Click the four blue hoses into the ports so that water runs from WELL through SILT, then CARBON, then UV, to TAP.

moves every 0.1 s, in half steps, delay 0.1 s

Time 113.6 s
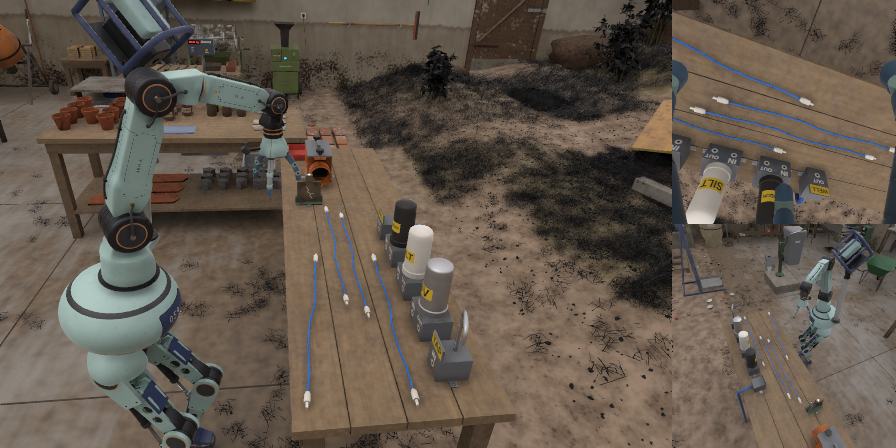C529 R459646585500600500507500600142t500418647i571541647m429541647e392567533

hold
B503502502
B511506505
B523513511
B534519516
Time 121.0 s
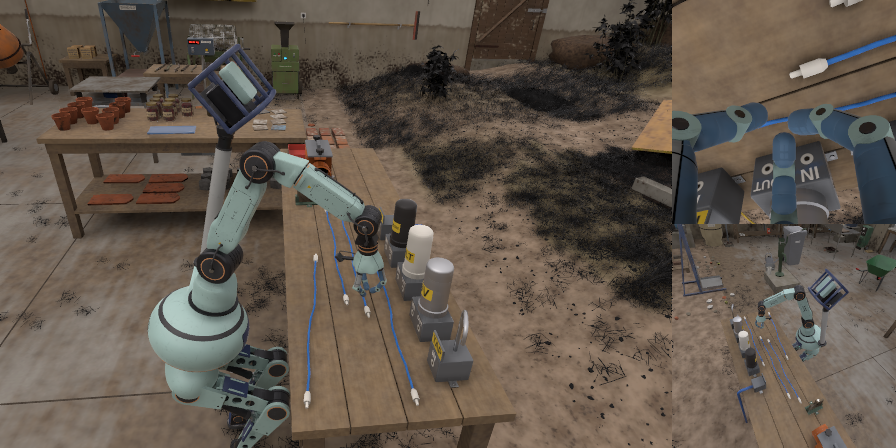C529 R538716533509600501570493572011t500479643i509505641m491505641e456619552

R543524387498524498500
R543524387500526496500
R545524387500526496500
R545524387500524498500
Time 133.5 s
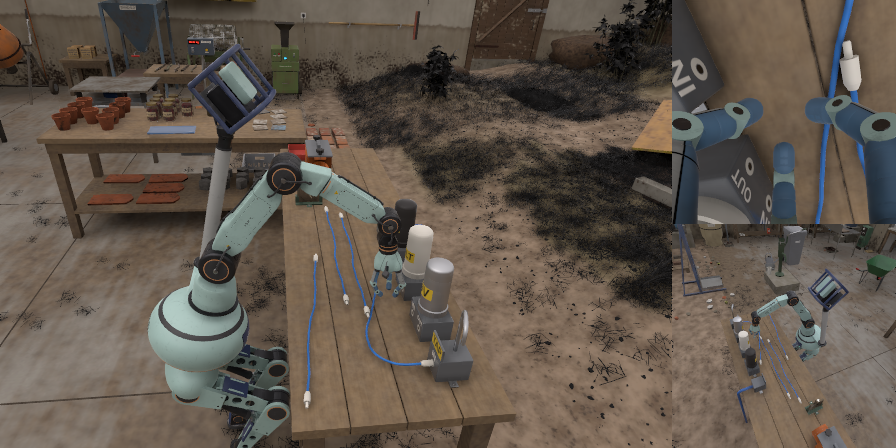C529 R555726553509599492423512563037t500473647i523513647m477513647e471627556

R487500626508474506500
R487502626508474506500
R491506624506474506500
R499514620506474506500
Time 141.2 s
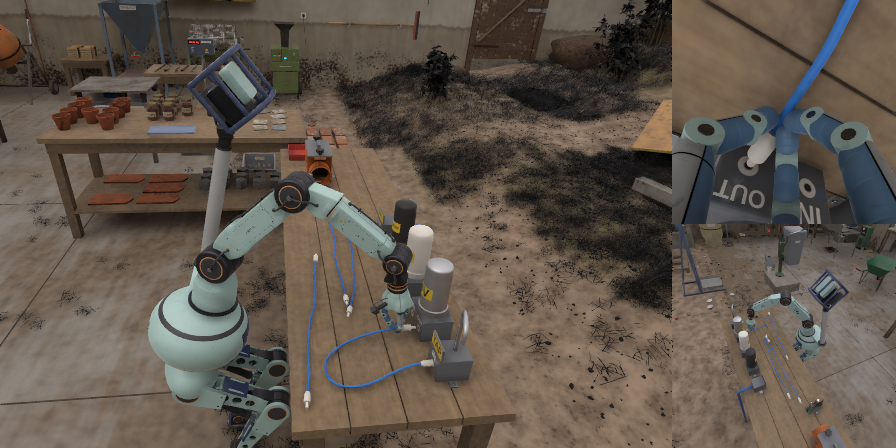C529 R561735518510599501488500599002t500487647i507504647m497505647e480635542

R510506504
R508506504
R508506502
R508506502
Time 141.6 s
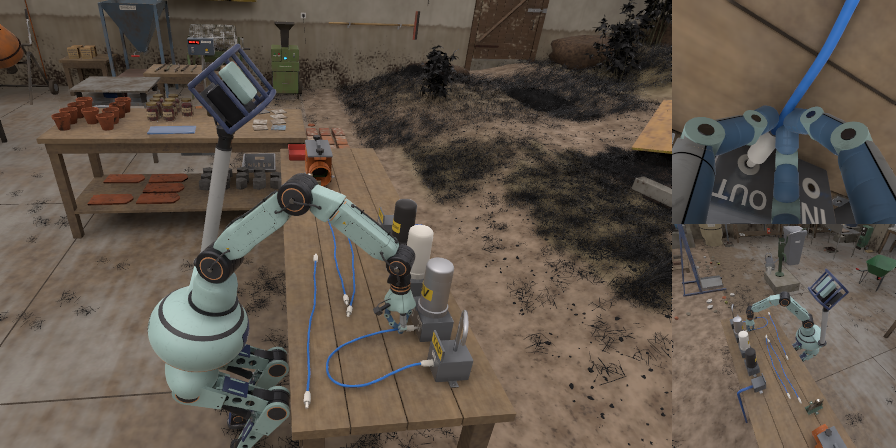C529 R563737519510599501488500599002t500487647i507504647m497505647e482637542

R510500502
R512498502
R518498500t500524486i471483477m526482477
R522498502t500528482i467481470m530480470
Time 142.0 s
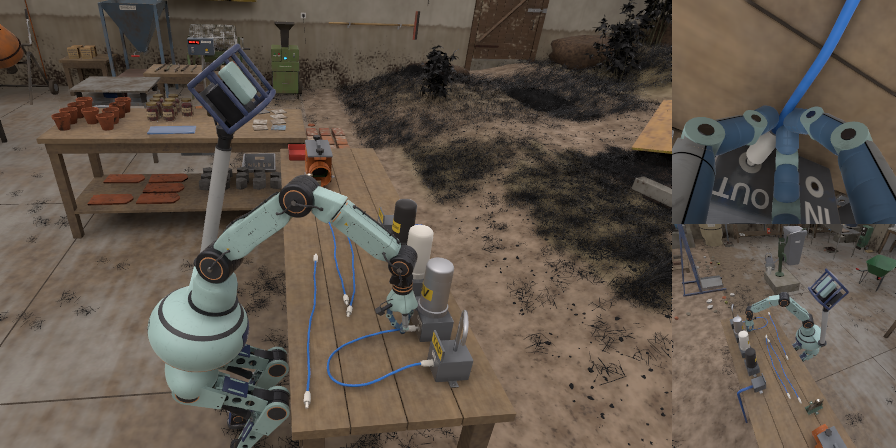C529 R564737519510599501488500599002t500487647i507504647m497505647e483638542

R522500502t500531479i464479464m533478464
R524498502t500534475i461477458m536476458
R530498502t500537471i458476451m538474452
R532500504t500540467i456475444m540473445
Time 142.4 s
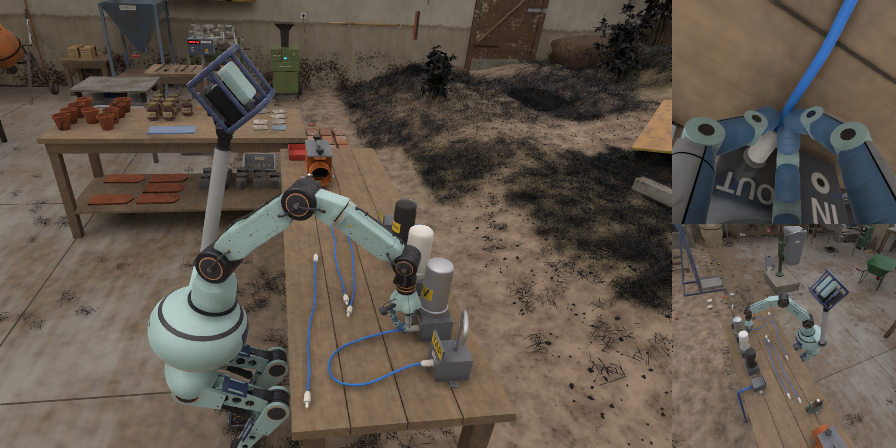C529 R567737520509600501488500599001t500487647i507504647m498505646e485641542

R526502504m539473446
hold
hold
R518500502
R512500500i456475445
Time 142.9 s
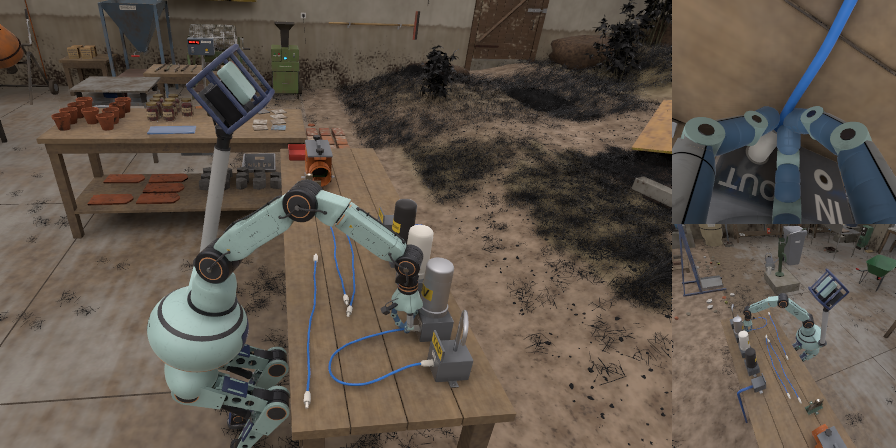C529 R568737520509600501488500599001t500487646i507504647m499505645e486642541

R506502500
R502502500
R496500500
R494500500t500539468i457475446m539474447
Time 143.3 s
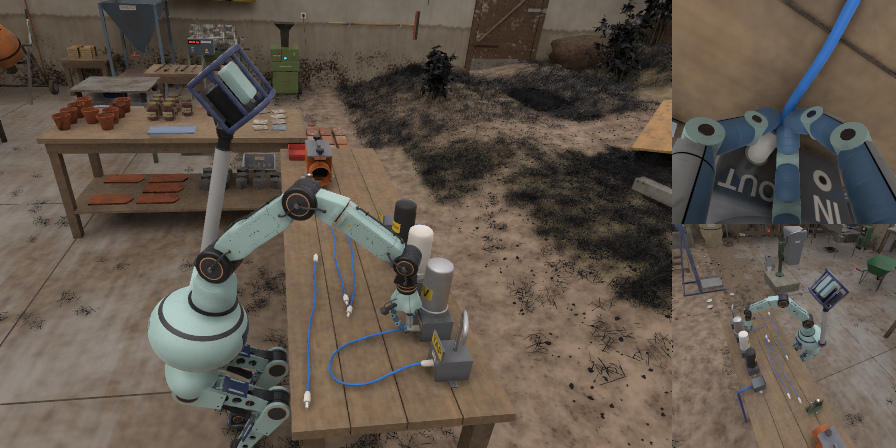C529 R567737520510600501488500599001t500487646i507504647m499505645e485640542

R496500500t500530478i465479463m531479465
R498498500t500511493i487492488m507492490
Rt500495500i507504499m487504500
Rt500493500i511506500m484506501
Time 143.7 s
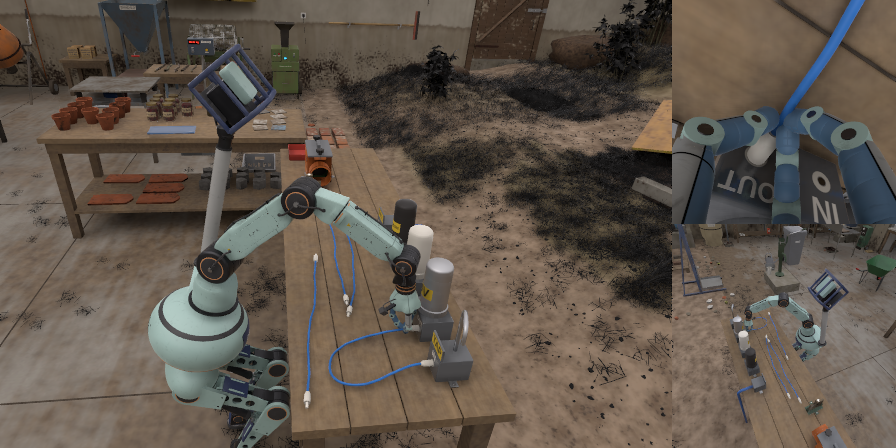C529 R567737519510599501488500599001t500487646i507504647m498504645e484639542

Rt500493501i512506501m483505503
R500498500500502500500t500496501i510504502m486504503
R500500500t500500501i503501501m490502502
Rt500501500i499499500m493501501
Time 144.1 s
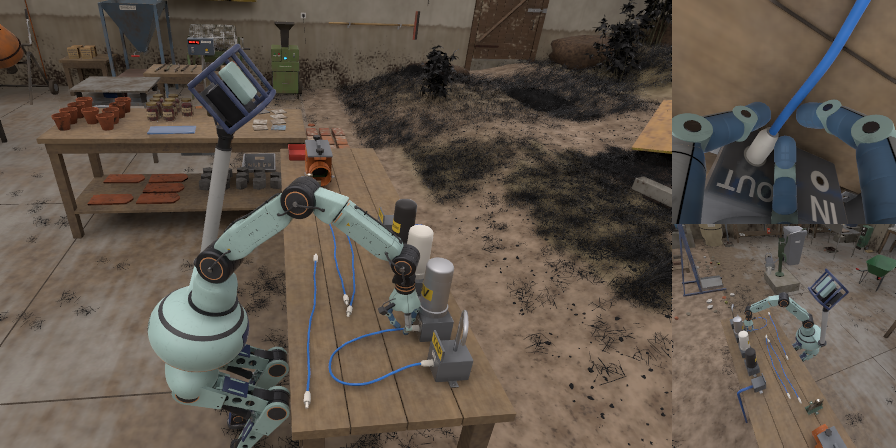C529 R566737519510599501488500599023t500480647i517510646m484510646e484639542

R500500500t500494500i504503500m488504501
R496490500m488504500
R490480498m488504500
R478472496i502501500
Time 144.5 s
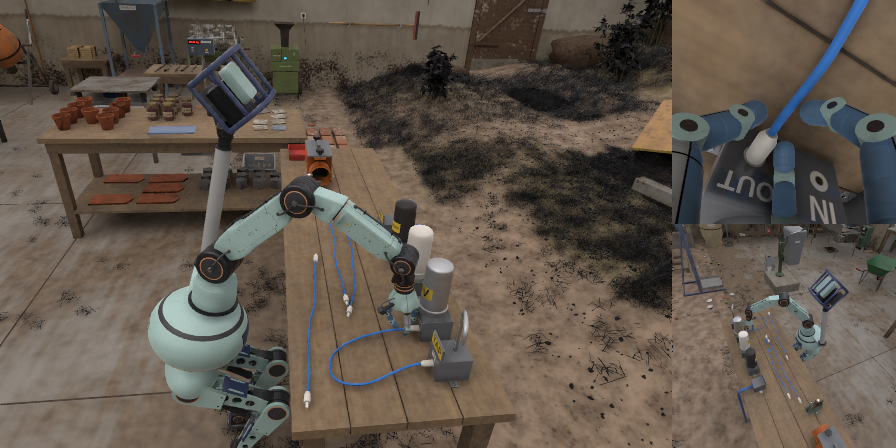C529 R565736519511599501489500599035t500475647i521512647m476514647e483638542

R466468496m500501500
R456472495m506498500
R452478495m508497500
R450484495
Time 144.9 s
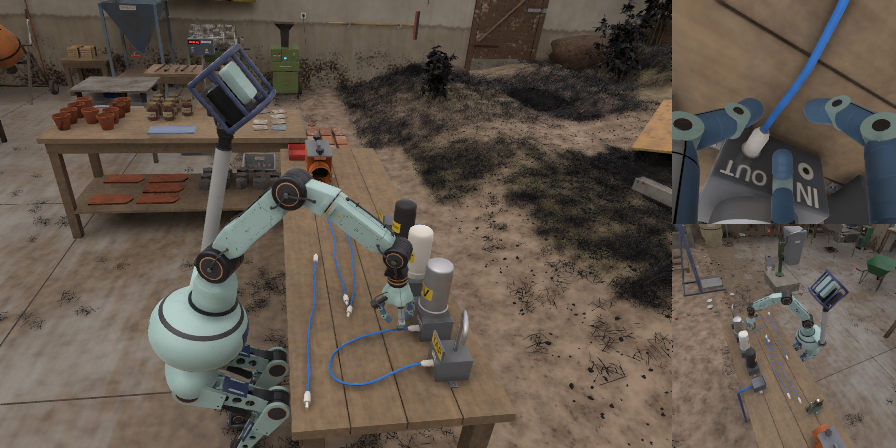C529 R560730519511599501489500599042t500474647i523513647m470516647e477632543

R450488495
R452490493
R456492495
R474496496
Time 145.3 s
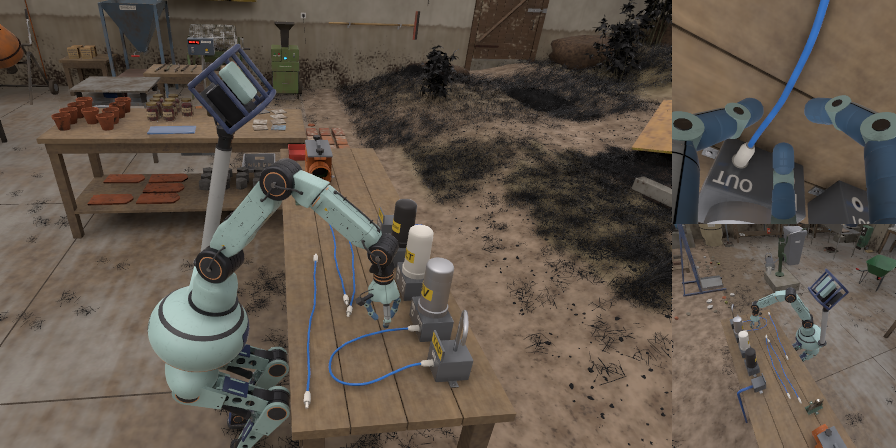C529 R548727517511599501489500599037t500474647i523513647m477513647e469626545

hold
R500502500
hold
hold
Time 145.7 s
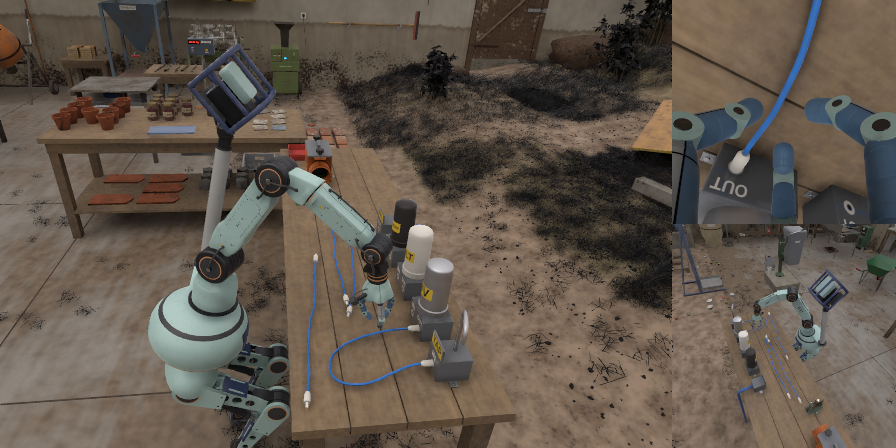C529 R544726517510599501489500599037t500474647i523513647m477513647e467625545

B500505500
B500513500
R500498504 B501521500
B502526500
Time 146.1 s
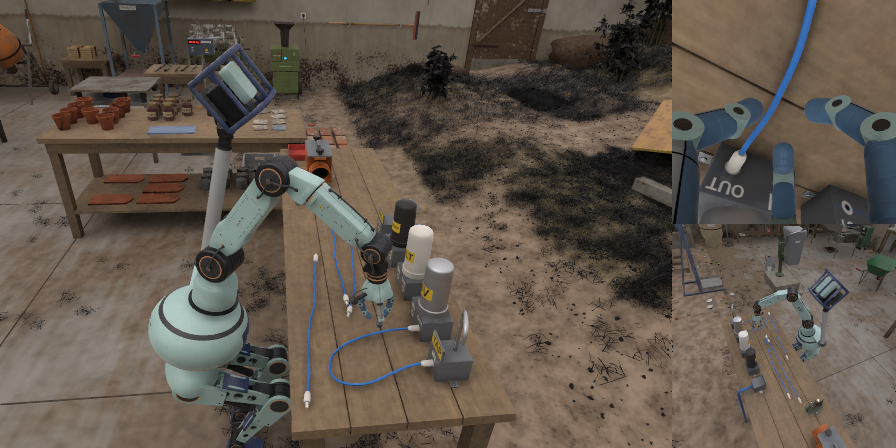C529 R544727519510599501489500599037t500474647i523513647m477513647e466625547

B502529500
B502528501
B501524501
B501517500
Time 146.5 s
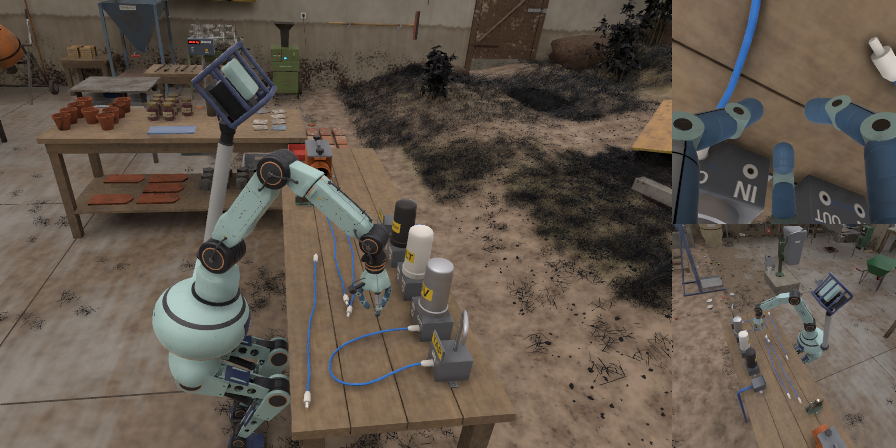C529 R543726531510599501489500599037t500474647i523513647m477513647e466625559

B500508500
hold
hold
hold
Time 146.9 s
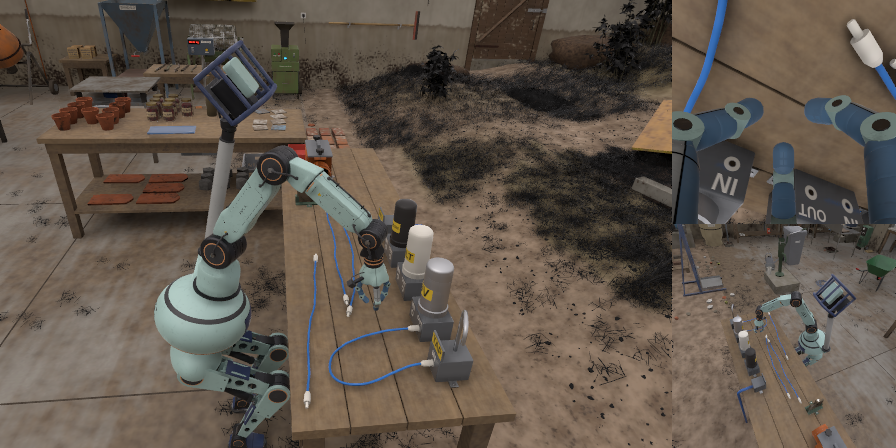C529 R543726536510599501489500599037t500474647i523513647m477513647e465625564

hold
hold
hold
R498498512500490500500
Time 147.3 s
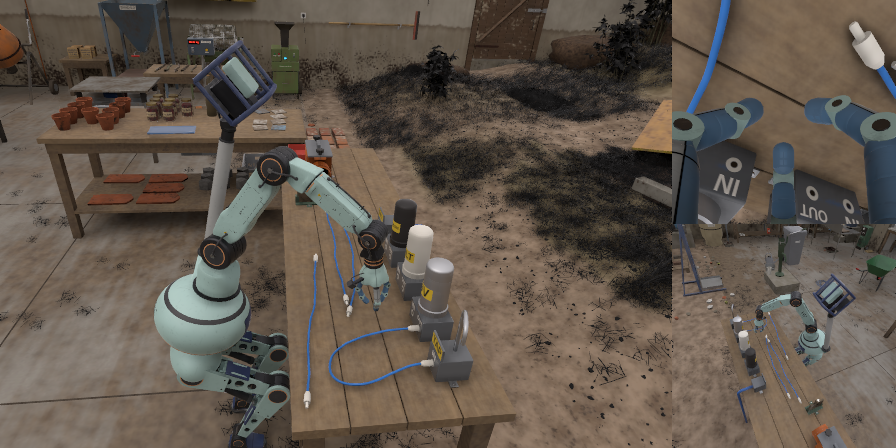C529 R543726536510599501489500599037t500474647i523513647m477513647e465625564

R496496526500480500500
R494496542500476502500
R493496556500474502500
R491498574500472502500
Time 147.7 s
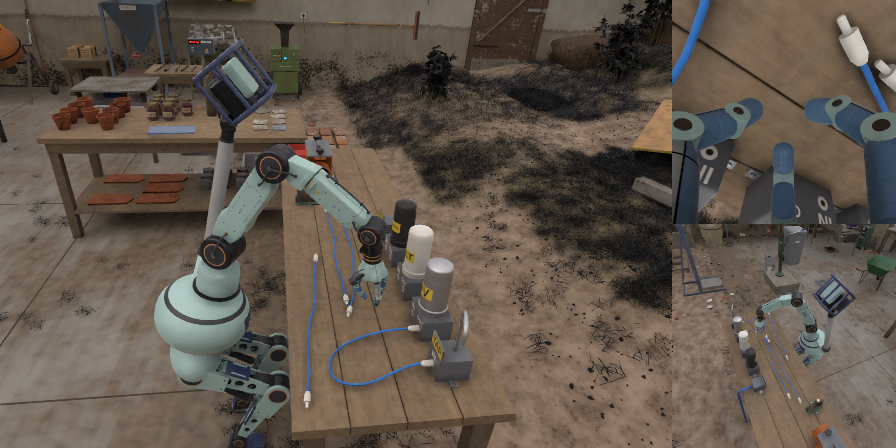C529 R542726543509600502475500597037t500474647i523513647m477513647e464624566

R489498590500472502500
R487498604500474502500
R487498612502474502500
R485500618502472502500
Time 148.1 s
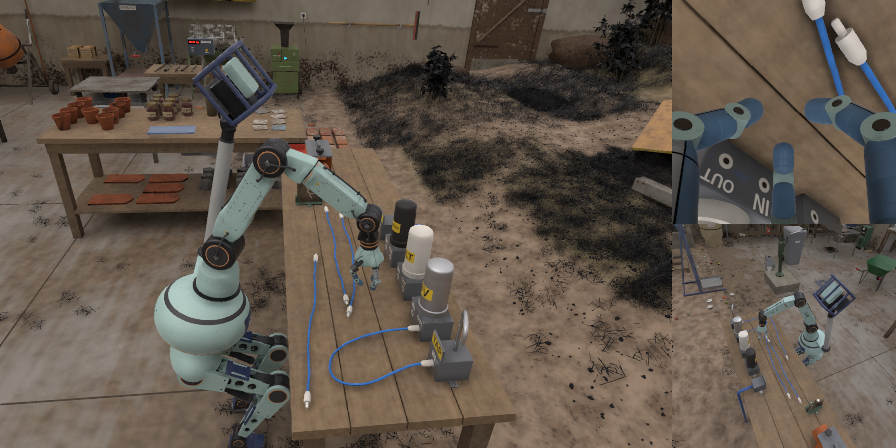C529 R540725563508600503456500590037t500474647i523513647m477513647e460622571

R485500620502472500500
R485500618502474500500
R485500616502474502500
R485500616500474502500
